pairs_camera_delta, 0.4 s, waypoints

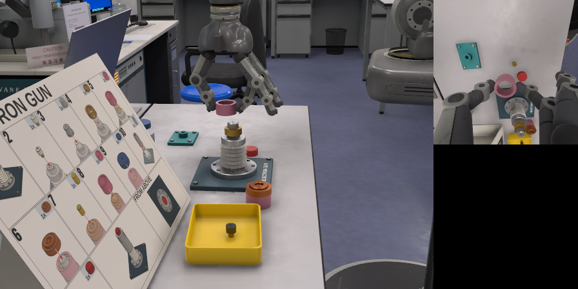R 21 -91 1167, 2 94 34, 97 7 -25, 40, tips 0 -33 176, 30 106 171, 0 30 178, -30 104 172. Camera 427, -2 -94 -34

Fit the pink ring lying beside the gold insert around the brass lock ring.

position x=+5 y=-9 z=-91 rotation rx=+0.0 ry=+0.0 rz=-0.1 grip=-15 thumb thumb_x=+0 thumb_y=+6 thumb_z=-1 index index_x=+0 index_y=-6 index_z=+3 middle middle_x=+0 middle_y=-8 middle_z=-2 ring ring_x=+0 ring_y=-9 ring_z=+4
